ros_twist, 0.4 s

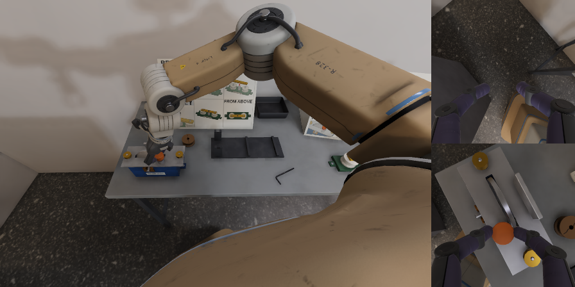R 451 -13 963, 31 20 -93, 54 -84 0, 26, tips 0 -21 146, 0 21 146. L 350 432 1021, 32 14 -94, 41 -91 0, 36, tips 0 27 146, 0 -26 146. Base. Head -29 53. Camera 83 -33 1440, 53 -29 -80, -48 -88 0

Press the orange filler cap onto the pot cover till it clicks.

right_twist: {linear: {x: -0.003, y: 0.003, z: -0.009}, angular: {x: 0.04, y: -0.02, z: 0.00}}
right_gripper: {position: 0.011}
right_thumb: {thumb_x: 0.000, thumb_y: 0.000, thumb_z: 0.000}
right_index: {index_x: 0.000, index_y: 0.000, index_z: 0.000}
left_twist: {linear: {x: 0.000, y: 0.000, z: 0.000}, angular: {x: 0.00, y: 0.00, z: 0.00}}
left_gripper: {position: 0.037}
left_thumb: {thumb_x: 0.000, thumb_y: 0.000, thumb_z: 0.000}
left_index: {index_x: 0.000, index_y: 0.000, index_z: 0.000}
cmd_vel: {linear: {x: 0.000, y: 0.000}, angular: {z: 0.000}}
head: {pan: 0.00, tilt: 0.00}
